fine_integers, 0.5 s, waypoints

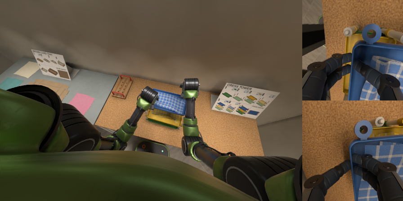R 549 -140 273, -5 -2 -100, -100 6 5, 0, tips 0 -9 145, 12 5 146, -12 5 146. L 402 76 273, -15 -2 -99, 99 -6 -15, 0, tips 0 8 145, 12 -7 146, -12 -7 146. Base. Camera 96 14 975, 45 10 -89, 22 -97 0
54891,-14032,27302,21179,-22451,-286,0,0,-907,14471,1151,538,14589,-1152,533,14599,40167,7572,27340,-22218,-20867,1960,0,0,754,14464,1152,-689,14585,-1152,-677,14625,0,0,0

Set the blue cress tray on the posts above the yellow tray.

50752,-14773,26502,21022,-22597,-297,0,0,635,13742,1151,-914,13888,-1151,-926,13893,36374,7115,26540,-22250,-20839,1950,83,0,-744,13764,1151,599,13950,-1151,912,13829,-4,-22,1
